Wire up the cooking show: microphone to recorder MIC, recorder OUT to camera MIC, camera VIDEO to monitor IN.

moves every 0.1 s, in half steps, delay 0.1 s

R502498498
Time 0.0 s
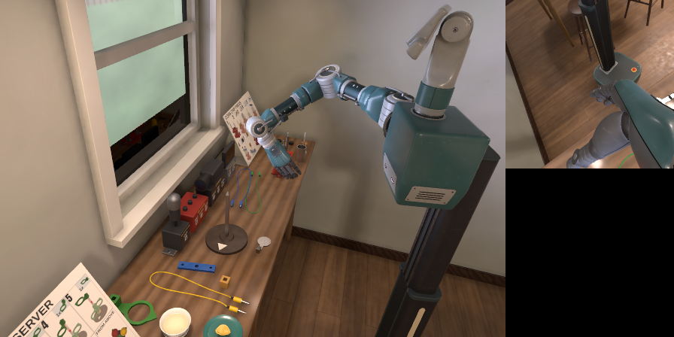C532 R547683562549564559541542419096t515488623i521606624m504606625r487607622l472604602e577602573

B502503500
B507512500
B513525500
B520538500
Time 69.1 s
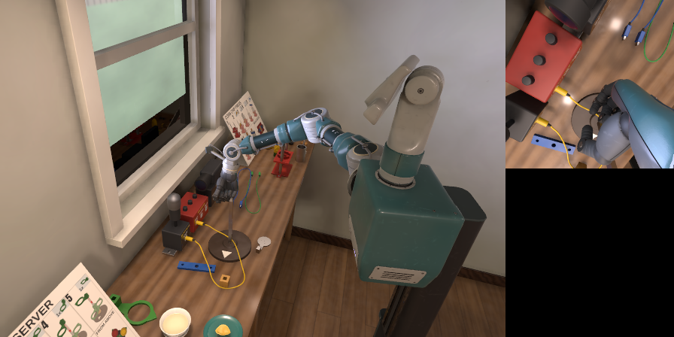C532 R474714529465564431518576562009t518530607i518564608m506543574r490540566l479539560e561628530

hold
hold
hold
B500498500
B499495500
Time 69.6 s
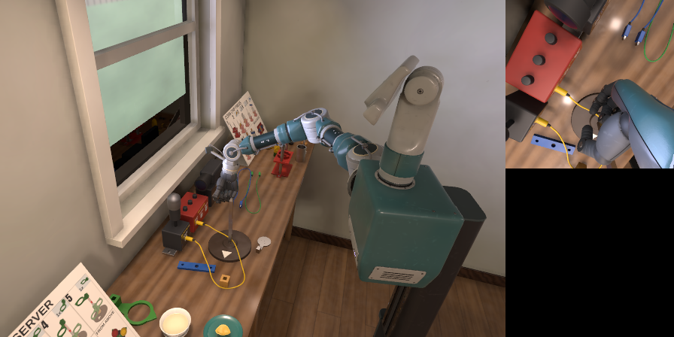C532 R474714529465564431518576562009t518530607i518564608m506543574r490540566l479539560e561628530

B498490500
B497485500
B497481500
B496477501
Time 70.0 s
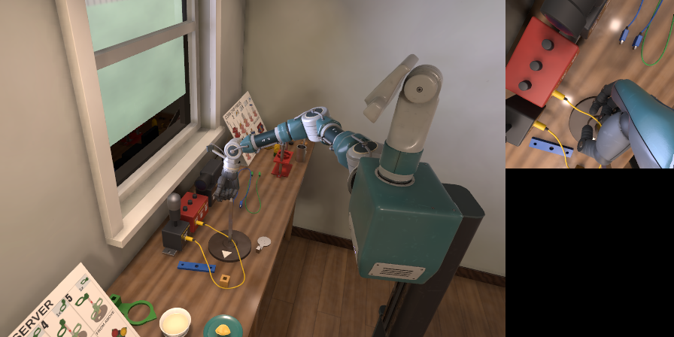C532 R475714533465564431518576562009t518530607i518564608m506543574r490540566l479539560e562628533

B495474501
B494470501
B494466500
R502498498 B494463500
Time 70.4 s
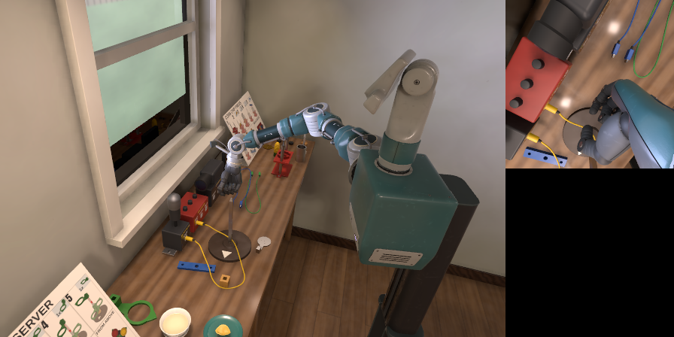C532 R478714543466564431518576562009t518530607i518564608m506543574r490540566l479539560e565628543

B493460500
B492457500
B491455501
B491453501
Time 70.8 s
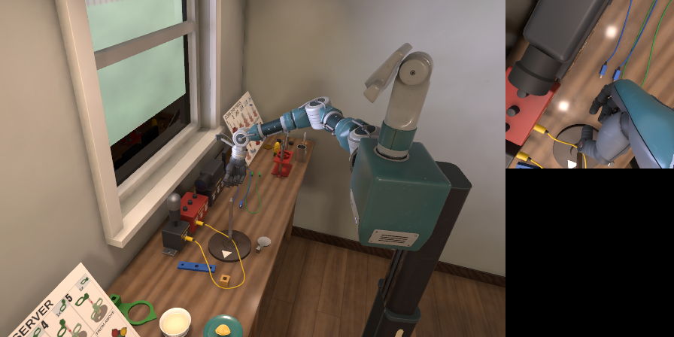C532 R482714559466564431518576562009t518530607i518564608m506543574r490540566l479539560e569628558

B491451501
B491449500
B491449500
B491448500
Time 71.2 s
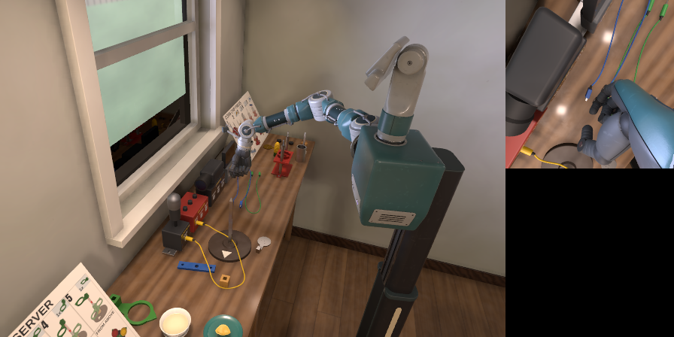C532 R488714578466564431518576562009t518530607i518564608m506543574r490540566l479539560e574628577

B491448501
B491448501
B491449501
B491449500
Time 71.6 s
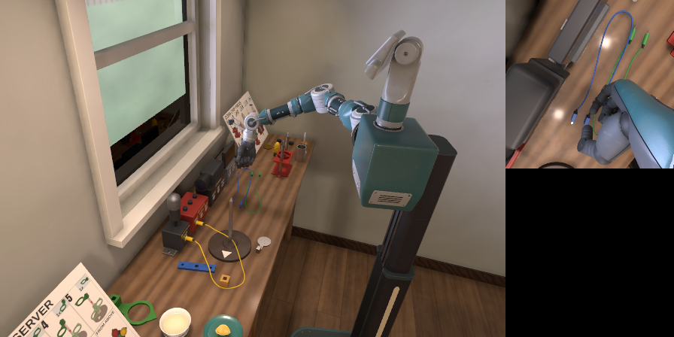C532 R493714598466564431518576562009t518530607i518564608m506543574r490540566l479539560e579628598

B491450500
B491452500
B491454501
B492456501
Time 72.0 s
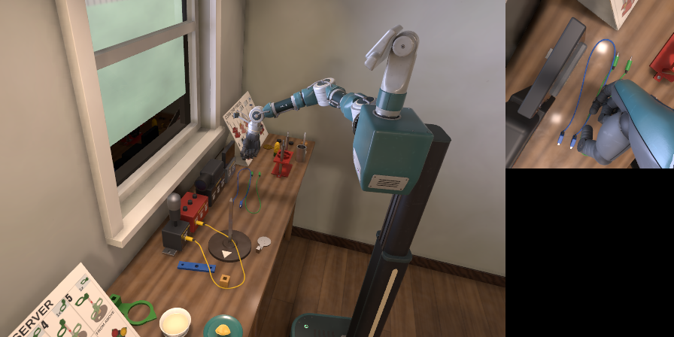C532 R498715618466564431518576562009t518530607i518564608m506543574r490540566l479539560e585628617

B493459501
B494462500
B494465500
B494468500
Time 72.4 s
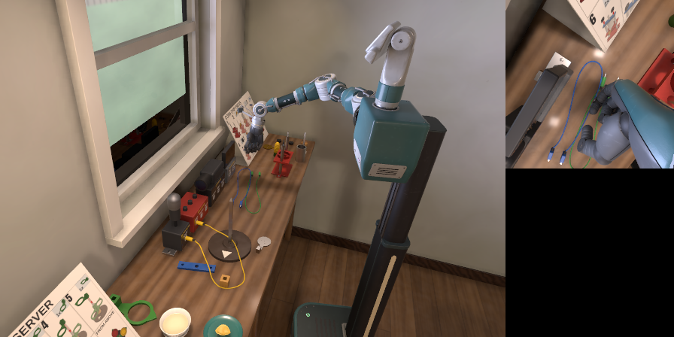C532 R502714633466564431518576562009t518530607i518564608m506543574r490540566l479539560e589628633

B494472501
B495476501
B496480500
B498484500
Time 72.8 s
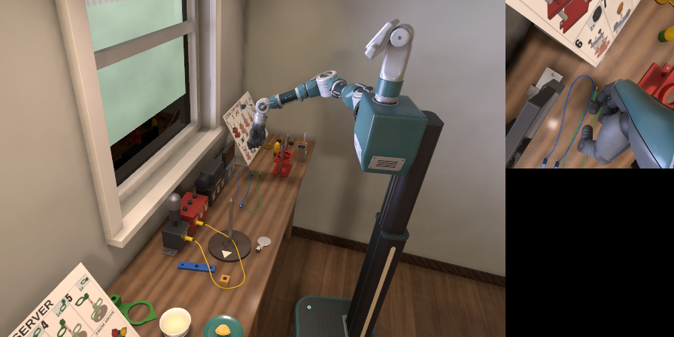C532 R505714644466564431518576562009t518530607i518564608m506543574r490540566l479539560e592628645

B498489500
B499493500
hold
hold
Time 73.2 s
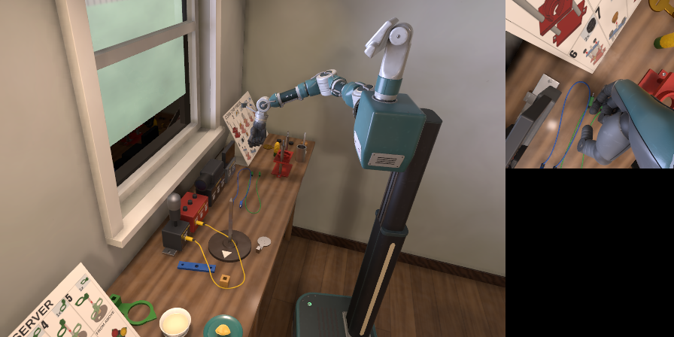C532 R506714648466564431518576562009t518530607i518564608m506543574r490540566l479539560e593628650

hold
R503500496504508501500
R507504495510516502500
R510508491514526500500
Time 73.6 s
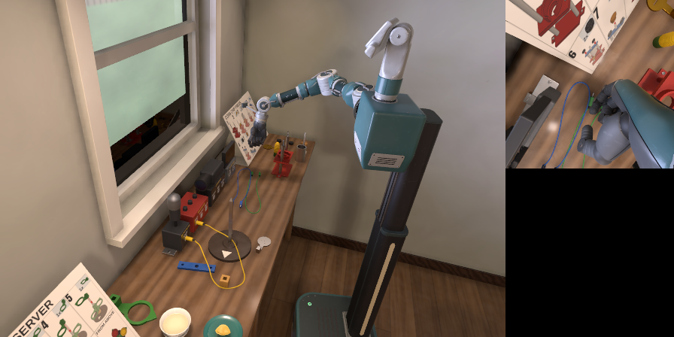C532 R506715648464565433520575563009t518530607i518564608m506543574r490540566l479539560e594628650

R510510489516530501500
R508510489518534499500
R510510489520534499500
R508510489521536497500
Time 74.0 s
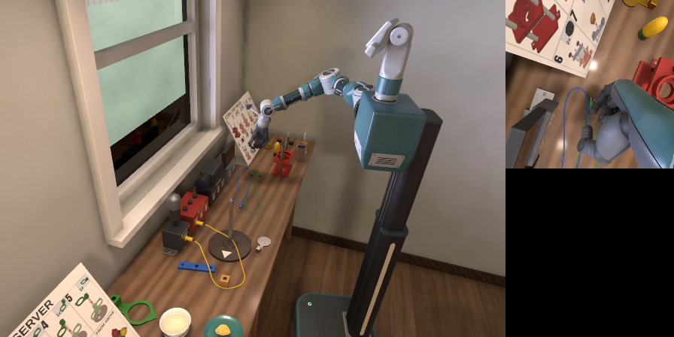C532 R507717647452572450533568566009t518530607i518564608m506543574r490540566l479539560e596627651

R510514488519536497500
R508514487519536495500
R511516486519534495500
R511516486517534495500
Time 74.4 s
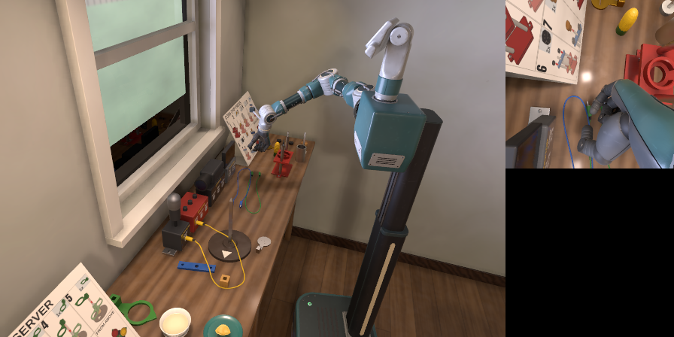C532 R508720646444578473551558564009t518530607i518564608m506543574r490540566l479539560e595627650

R513518486517534493500
R511518486518536491500
R511520484518536491500
R511520484516536490500
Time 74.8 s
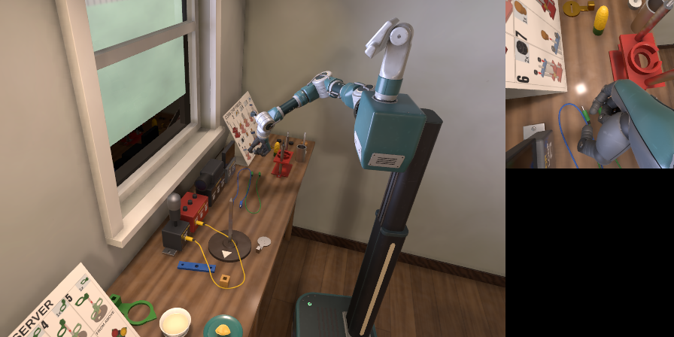C532 R510724644445583496568548556009t518530607i518564608m506543574r490540566l479539560e589630649

R513522484516534489500e447518477
R513522484516534487500
R513524484514534486500
R513526484513534486500
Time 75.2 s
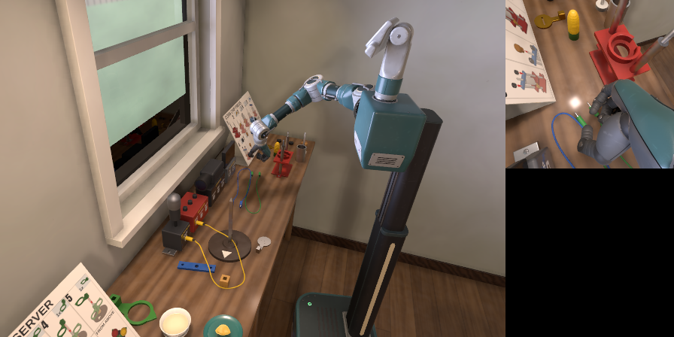C532 R513729642453587518583536543009t518530607i518564608m506543574r490540566l479539560e579634644

R513526484513534486500
R515526482513534486500
R515528480511534484500
R515530480509536483500
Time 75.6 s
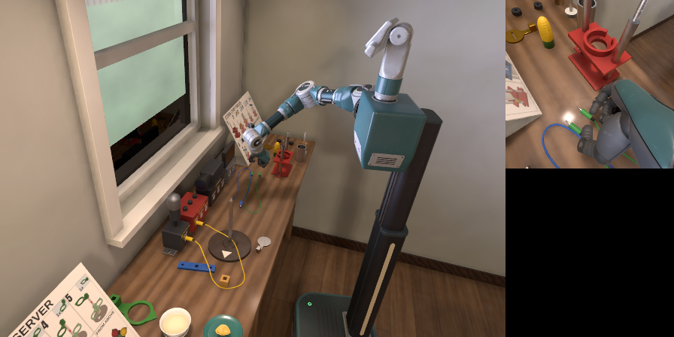C532 R516735640468588534594524524009t518530607i518564608m506543574r490540566l479539560e570639638

R514530480509534483500
R515526480509532485500
R515524482507528485500
R513520486504524487500
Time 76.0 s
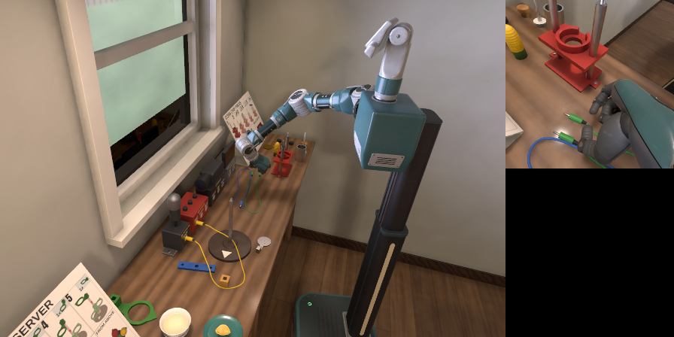C532 R519741637487589545599513503009t518530607i518564608m506543574r490540566l479539560e562646630

R508516489504518490500
R505508493503510494500
hold
R502498498500500500500
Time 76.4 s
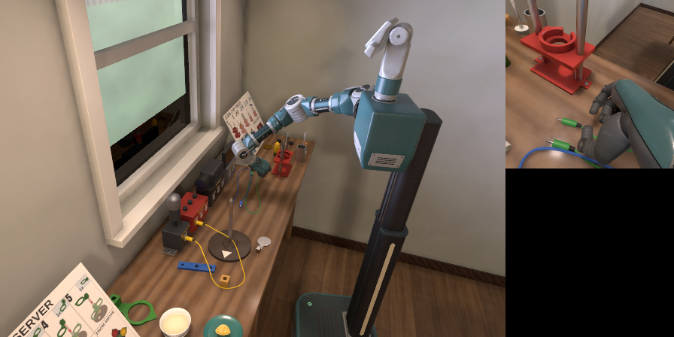C532 R521744635498588547599506492009t518530607i518564608m506543574r490540566l479539560e558651624

hold
hold
R503514507500496498500
R504530515501492496500
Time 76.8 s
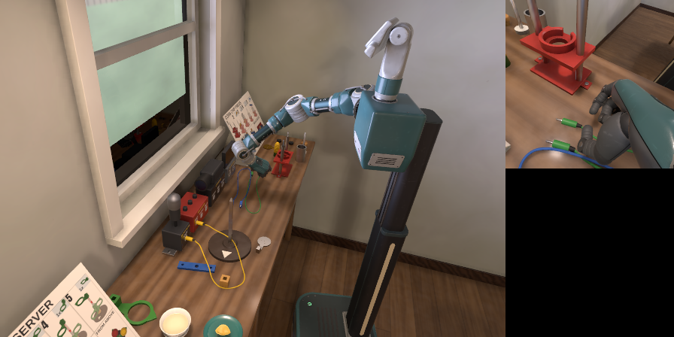C532 R521744635498588547599506492009t518530607i518564608m506543574r490540566l479539560e558651624

R505538517501490496500
R504534513501490496500
R505528509
R504524503
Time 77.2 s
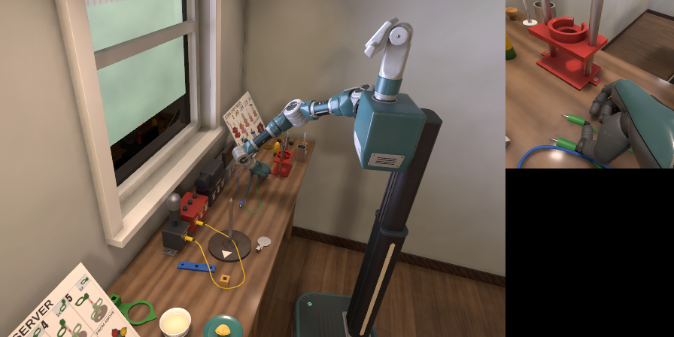C532 R521751639498588547600503499009t518530607i518564608m506543574r490540566l479539560e557655620

R502520500
R502518498
R502510498
R502506498498498500500
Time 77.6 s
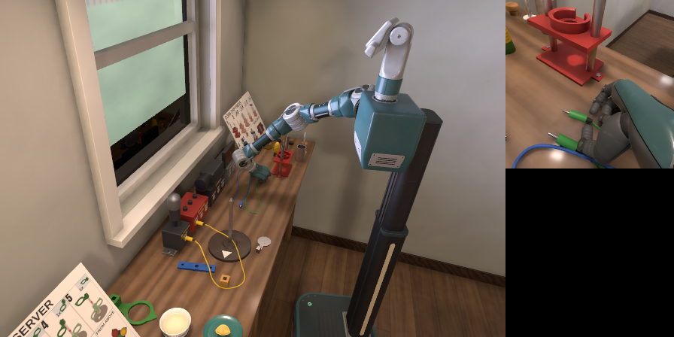C532 R521755639498588547600503499009t518530607i518564607m506543574r490540566l479539560e556658617

hold
Ri499500501
Rt498500500
hold
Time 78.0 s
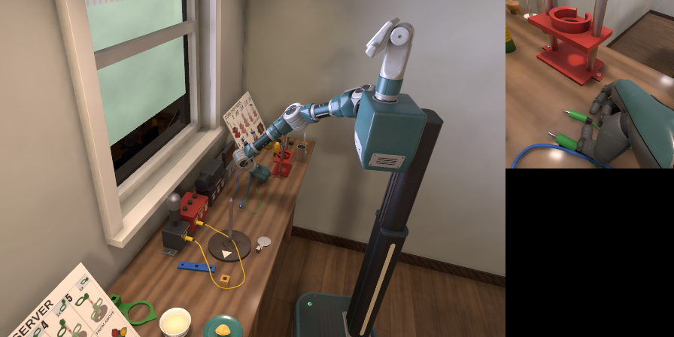C532 R521755639497588547600503500009t518530607i518564607m506543574r490540566l479539560e556658617

R502502498
Rt499505500i500496501
Rt500505500
Ri500496501
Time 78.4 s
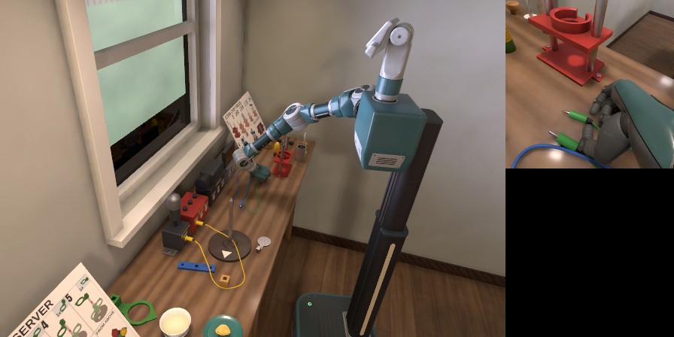C532 R522755639497588547600503500005t517533606i518562607m506543574r490540566l479539560e556658617

Ri500496501
Rt500501500i500496501
Rt500501500i500495500
Rt500502500i500495500
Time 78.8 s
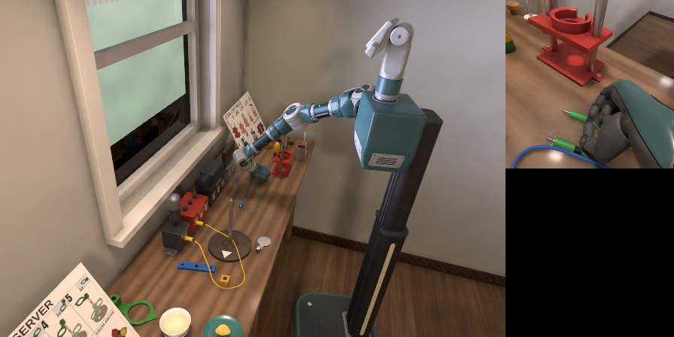C532 R522755639498588547600503500000t517536606i518557608m506543574r490540566l479539560e556658617

Rt500503500i500496500
Rt500500499i500499499
Rt501503498i501496498m500500497r500500497l500500498
Rl501500497
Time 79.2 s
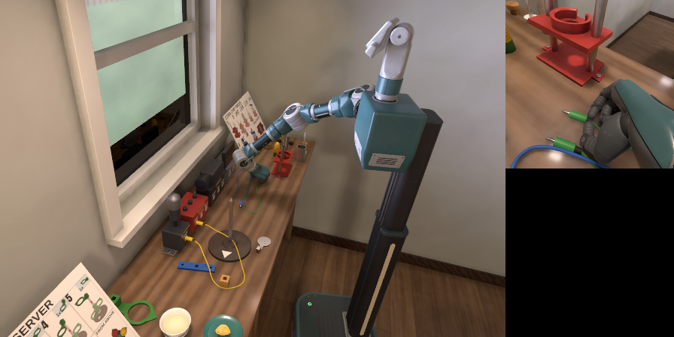C532 R522755639498588547600503500000t517536606i519556608m506543574r490540566l479539560e556658617

R501500496m500500497r500500497
R500496498m500500497r500500497l501500497
R502492498
R502484498m500500497r500500497l500500498
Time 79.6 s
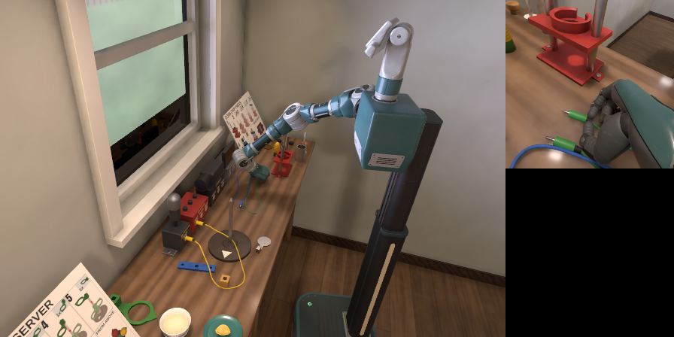C532 R521755639498589546600503500000t518536606i519556608m506544570r490540562l479539556e556658617

R502476498t500502499i500497499m500500497l500501498
R502470498r500501499l500501499
R503468496m500501500
R503472496m500500501
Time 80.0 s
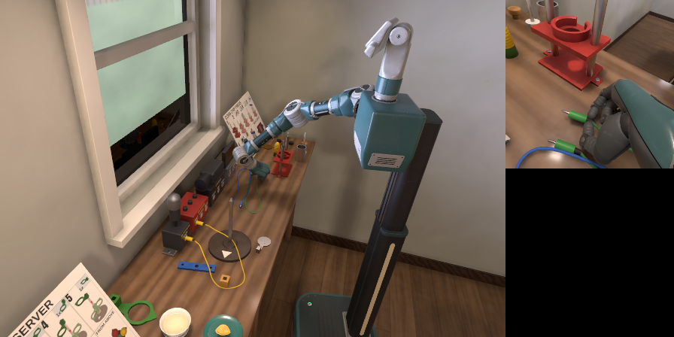C532 R521750639497588547600503500000t518535606i519556608m506544566r490541560l479540554e557655620

Rl500500501
R502494498
R502498498
hold
R503494496502502500500
R505468485505504505500
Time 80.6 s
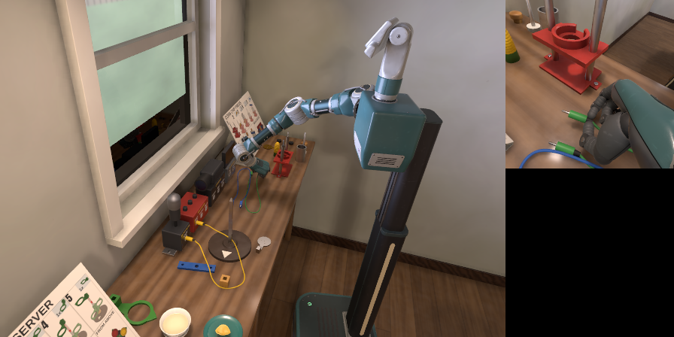C532 R521747639498589546600503500000t518536606i519556608m506544567r490541560l479540555e558653623

R507438469509504510500
R509412457512506512500
R513404449512504512500
R510404441504498511500
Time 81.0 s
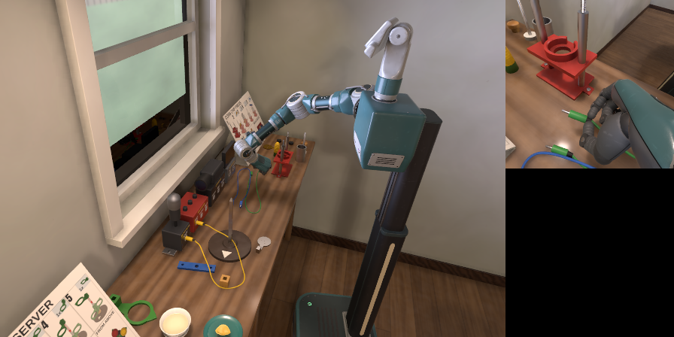C532 R522737634494586551600508497000t518536606i519555608m506544567r490541560l479540555e560647628

R509408435496488512500t500503499i501497498
R506412428488480510500l500500499e514454527
R507416424484474510500t500504498i501496498m500501499r499501499l500501499
R507418420482470509500m500501498r499501498l500501498
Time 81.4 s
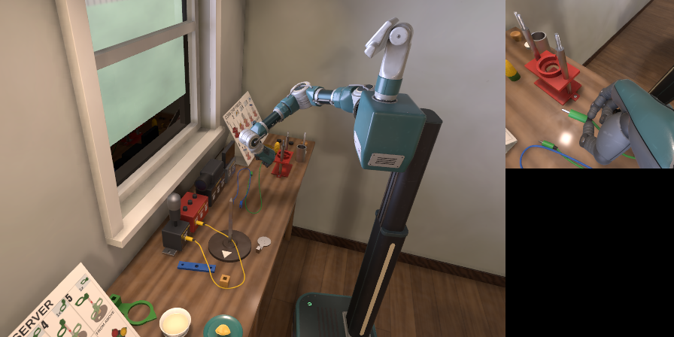C532 R523719622484586549599517504000t518536606i519555608m506544567r490541560l479540555e564638635

R505420420480468509500t500504498
R505420422480468509500m500500498
R505420422480470509500
R505420422480470509500
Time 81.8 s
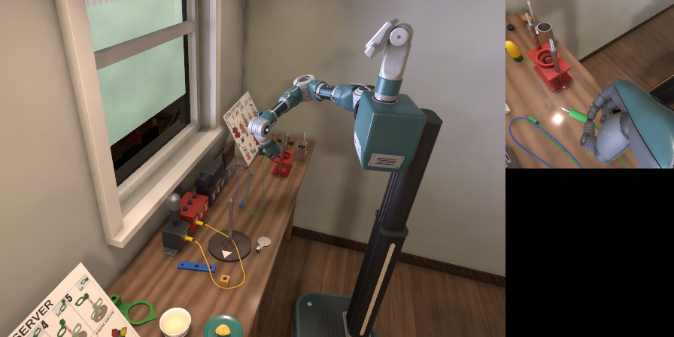C532 R523703606469589532594525522000t517537606i519554607m506545565r490542558l478541553e566631638

R505422422481468507500r500501499e492458501
R505422422480468509500e487446496
R505424420480468509500
R504426417482472511500
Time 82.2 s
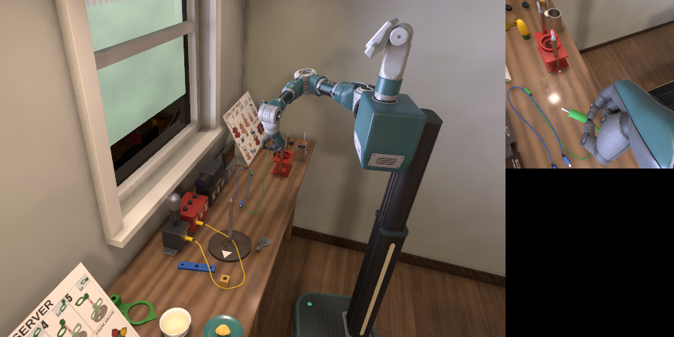C532 R523687590459590512586535538000t517537606i519554607m506544564r490543557l478541553e564623638

R502428415486476512500
R503434411489480514500
R501438407493484517500t501503499e454448460
R502444403497490520500m500500501e445442444
